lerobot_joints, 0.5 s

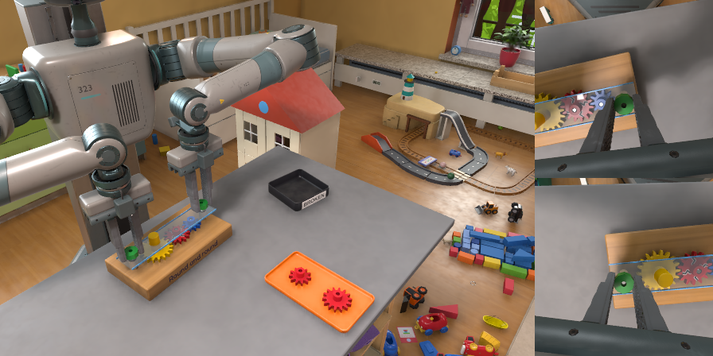R joints 89 39 -81 115 -87 98 -102, 535 -164 89, 0 0 -100, 2 100 0, 29. L joints 105 23 -101 118 100 -80 100, 489 46 88, 0 0 -100, -15 99 0, 29. Torso joints 526. Base. Camera 1262 -381 738, -64 53 -55, 64 77 -1
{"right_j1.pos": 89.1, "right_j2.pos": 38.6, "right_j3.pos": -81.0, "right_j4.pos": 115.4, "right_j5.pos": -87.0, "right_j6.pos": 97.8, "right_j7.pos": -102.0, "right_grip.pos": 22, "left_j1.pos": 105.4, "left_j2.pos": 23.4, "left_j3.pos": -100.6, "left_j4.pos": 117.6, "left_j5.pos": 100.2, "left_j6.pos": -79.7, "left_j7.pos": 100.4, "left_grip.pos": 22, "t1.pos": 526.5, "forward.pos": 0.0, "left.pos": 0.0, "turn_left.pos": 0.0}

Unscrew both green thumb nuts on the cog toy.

{"right_j1.pos": 88.3, "right_j2.pos": 38.6, "right_j3.pos": -79.8, "right_j4.pos": 115.6, "right_j5.pos": -87.7, "right_j6.pos": 98.7, "right_j7.pos": -163.2, "right_grip.pos": 15, "left_j1.pos": 109.0, "left_j2.pos": 22.6, "left_j3.pos": -104.9, "left_j4.pos": 117.7, "left_j5.pos": 102.2, "left_j6.pos": -75.7, "left_j7.pos": 161.4, "left_grip.pos": 0, "t1.pos": 526.2, "forward.pos": 0.0, "left.pos": 0.0, "turn_left.pos": 0.0}
